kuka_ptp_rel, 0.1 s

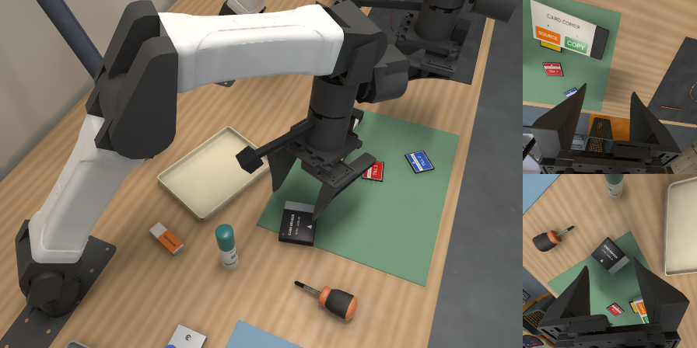R joints 47 41 62 86 97 -21, 337 -56 878, -2 -19 -98, -93 36 -5, 75. L joints 9 28 71 83 90 9, 399 239 913, -4 0 -100, 0 100 0, 75. Camera 453 -402 1417, -27 54 -80, 92 40 -3

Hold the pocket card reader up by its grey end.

R: PTP_REL {A1 0.78, A2 0.71, A3 -0.53, A4 0.09, A5 0.47, A6 -3.17}
